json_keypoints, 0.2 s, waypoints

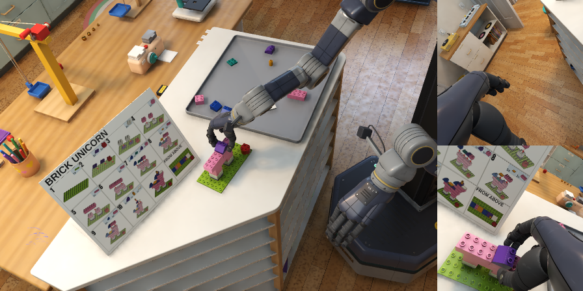R 610 -231 105, 18 9 -98, 42 -91 0, 37, tips 15 21 124, 24 73 126, 7 73 125, -10 41 59, -22 41 53. L 516 232 235, 0 0 -100, -100 0 0, 96, tips 15 12 123, 21 -106 124, 4 -106 125, -13 -107 122, -28 -104 102. Base. Camera 909 553 1139, -22 -59 -78, -86 49 -14
{"right": {"points": [588.8, -241.1, 222.7, 597.9, -205.0, 105.2, 621.8, -256.3, 104.9], "thumb": [14.5, 21.5, 124.0], "index": [23.5, 72.8, 125.5], "middle": [6.7, 73.5, 125.1], "ring": [-10.1, 41.4, 58.8], "little": [-21.8, 40.5, 53.3]}, "left": {"points": [516.6, 231.7, 355.3, 458.4, 231.6, 235.4, 574.4, 231.7, 235.2], "thumb": [15.1, 12.0, 123.1], "index": [21.1, -105.7, 124.2], "middle": [4.0, -106.2, 125.3], "ring": [-12.5, -106.9, 121.5], "little": [-28.1, -104.4, 102.2]}, "base": [0.0, 0.0, 0.000]}

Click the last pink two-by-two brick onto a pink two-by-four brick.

{"right": {"points": [588.0, -241.4, 233.9, 596.6, -203.4, 116.2, 623.6, -259.7, 116.6], "thumb": [14.6, 18.1, 124.0], "index": [23.5, 75.8, 125.5], "middle": [6.7, 75.5, 125.1], "ring": [-10.1, 40.2, 63.7], "little": [-21.8, 39.5, 56.3]}, "left": {"points": [516.5, 231.3, 355.2, 458.4, 231.3, 235.2, 574.4, 231.3, 235.1]}}
